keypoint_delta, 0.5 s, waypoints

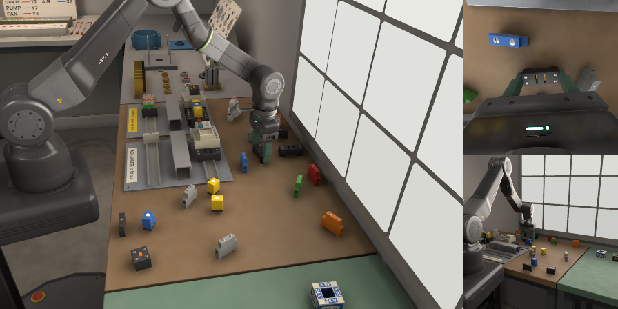R 107 623 998, 0 100 0, -32 0 95, 71. Base. Camera 1494, 2 54 84, 100 -3 0

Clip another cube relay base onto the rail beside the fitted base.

R484459493508500515491500486 B500500500
